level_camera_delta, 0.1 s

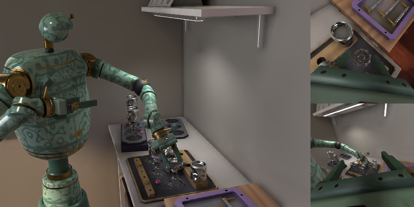R -256 324 1086, 75 9 66, 66 -12 -74, 110. L 65 671 1280, 44 79 -43, -69 -1 -72, 66. Base. Camera 784, -1 30 95, 100 3 0

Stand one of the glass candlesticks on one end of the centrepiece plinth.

R500500500 L500499500500500500460 B500500500
